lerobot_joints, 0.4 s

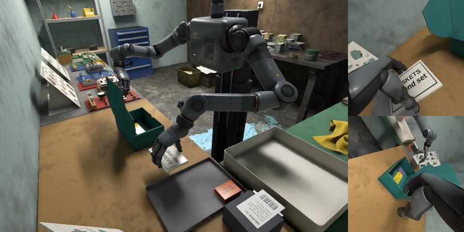R joints 22 57 -20 115 85 -69 -61, 545 -191 166, 34 2 -94, -6 100 0, 42, tips 17 17 124, 26 76 125, 6 76 125, -15 76 121. L joints 0 54 -14 116 33 -60 35, 548 339 99, 3 -5 -100, -100 -2 -3, 90, tips 17 7 124, 28 -99 125, 6 -99 125, -17 -98 121. Torso joints 692. Base. Camera 797 857 597, -42 -76 -50, -86 50 -5
{"right_j1.pos": 22.2, "right_j2.pos": 56.9, "right_j3.pos": -20.3, "right_j4.pos": 115.3, "right_j5.pos": 84.5, "right_j6.pos": -69.4, "right_j7.pos": -61.0, "right_grip.pos": 44, "right_thumb_x.pos": 16.9, "right_thumb_y.pos": 17.4, "right_thumb_z.pos": 123.6, "right_index_x.pos": 26.2, "right_index_y.pos": 75.7, "right_index_z.pos": 124.9, "right_middle_x.pos": 5.6, "right_middle_y.pos": 76.4, "right_middle_z.pos": 124.5, "right_ring_x.pos": -15.2, "right_ring_y.pos": 76.3, "right_ring_z.pos": 120.9, "left_j1.pos": 0.2, "left_j2.pos": 54.0, "left_j3.pos": -13.9, "left_j4.pos": 115.6, "left_j5.pos": 33.3, "left_j6.pos": -60.2, "left_j7.pos": 35.0, "left_grip.pos": 94, "left_thumb_x.pos": 16.9, "left_thumb_y.pos": 7.5, "left_thumb_z.pos": 123.5, "left_index_x.pos": 28.3, "left_index_y.pos": -98.7, "left_index_z.pos": 124.9, "left_middle_x.pos": 5.6, "left_middle_y.pos": -99.0, "left_middle_z.pos": 124.6, "left_ring_x.pos": -17.2, "left_ring_y.pos": -98.1, "left_ring_z.pos": 121.1, "t1.pos": 692.1, "forward.pos": 0.0, "left.pos": 0.0, "turn_left.pos": 0.0}

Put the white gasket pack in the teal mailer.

{"right_j1.pos": 22.2, "right_j2.pos": 56.9, "right_j3.pos": -20.3, "right_j4.pos": 115.3, "right_j5.pos": 84.5, "right_j6.pos": -69.4, "right_j7.pos": -61.1, "right_grip.pos": 44, "right_thumb_x.pos": 16.9, "right_thumb_y.pos": 17.9, "right_thumb_z.pos": 123.6, "right_index_x.pos": 26.2, "right_index_y.pos": 75.5, "right_index_z.pos": 124.9, "right_middle_x.pos": 5.6, "right_middle_y.pos": 76.3, "right_middle_z.pos": 124.6, "right_ring_x.pos": -15.3, "right_ring_y.pos": 76.4, "right_ring_z.pos": 120.9, "left_j1.pos": 4.1, "left_j2.pos": 48.0, "left_j3.pos": -22.2, "left_j4.pos": 123.5, "left_j5.pos": 21.8, "left_j6.pos": -70.2, "left_j7.pos": 45.0, "left_grip.pos": 78, "left_thumb_x.pos": 17.4, "left_thumb_y.pos": -8.6, "left_thumb_z.pos": 126.4, "left_index_x.pos": 28.3, "left_index_y.pos": -90.6, "left_index_z.pos": 126.3, "left_middle_x.pos": 5.6, "left_middle_y.pos": -95.3, "left_middle_z.pos": 124.9, "left_ring_x.pos": -17.1, "left_ring_y.pos": -94.0, "left_ring_z.pos": 121.7, "t1.pos": 692.1, "forward.pos": 0.0, "left.pos": 0.0, "turn_left.pos": 0.0}
